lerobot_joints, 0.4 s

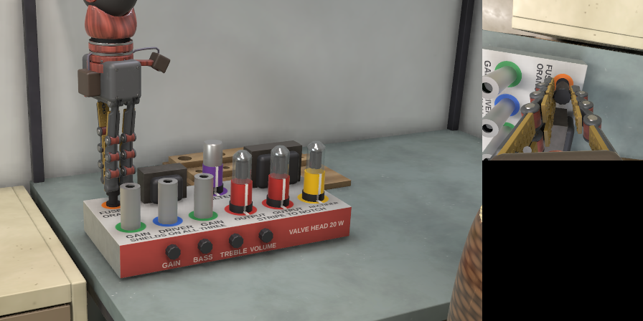R joints -28 43 23 63 1 50 -74, 673 339 106, 0 1 -100, 98 18 0, 21. Torso joints 294. Base. Camera -405 690 505, 84 -44 -32, -46 -89 3
{"j1.pos": -27.5, "j2.pos": 43.2, "j3.pos": 23.3, "j4.pos": 63.2, "j5.pos": 0.6, "j6.pos": 50.1, "j7.pos": -73.5, "grip.pos": 16, "t1.pos": 294.4, "forward.pos": 0.0, "left.pos": 0.0, "turn_left.pos": 0.0}

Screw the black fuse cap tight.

{"j1.pos": -27.5, "j2.pos": 43.4, "j3.pos": 23.1, "j4.pos": 62.9, "j5.pos": 0.6, "j6.pos": 50.5, "j7.pos": -19.8, "grip.pos": 13, "t1.pos": 294.4, "forward.pos": 0.0, "left.pos": -0.1, "turn_left.pos": 0.0}
